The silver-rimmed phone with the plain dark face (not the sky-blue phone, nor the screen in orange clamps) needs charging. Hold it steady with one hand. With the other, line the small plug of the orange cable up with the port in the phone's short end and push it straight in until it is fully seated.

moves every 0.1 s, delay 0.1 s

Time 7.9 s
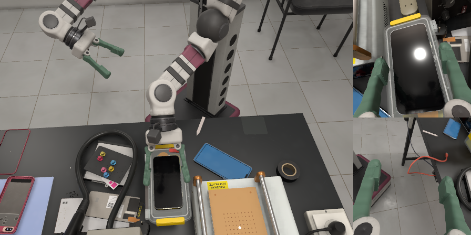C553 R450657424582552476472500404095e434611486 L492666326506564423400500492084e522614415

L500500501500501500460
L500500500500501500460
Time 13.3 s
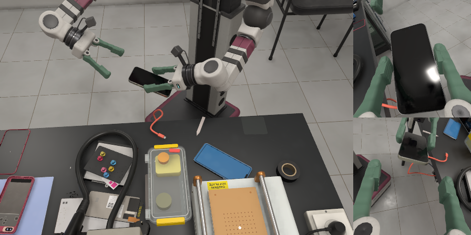C553 R450657424582552476472500404095e434611486 L476667417411539525527500596069e561628447

R518508495500499500493
R526512492
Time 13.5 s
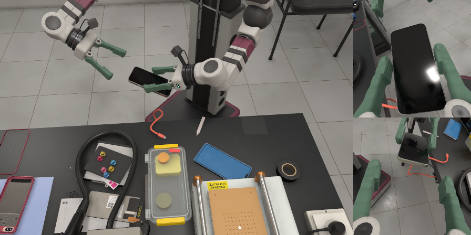C553 R452659424582551477473500404095e435611485 L476667417411539525527500596069e561628447

R529514491500500500492
R528513492
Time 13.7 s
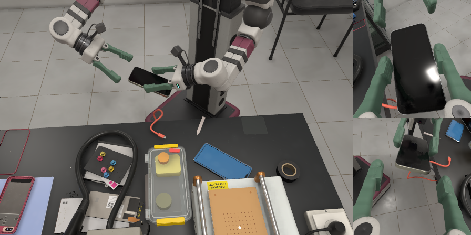C553 R459662422583551477473500404087e438612484 L476667417411539525527500596069e561628447

R524510494500499500500
R518508496
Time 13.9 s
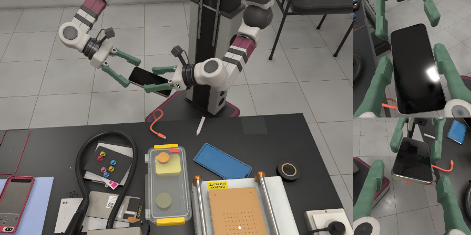C553 R465664420583551477474500404087e442613483 L476667417411539525527500596069e561628447

R512506496
R506503498
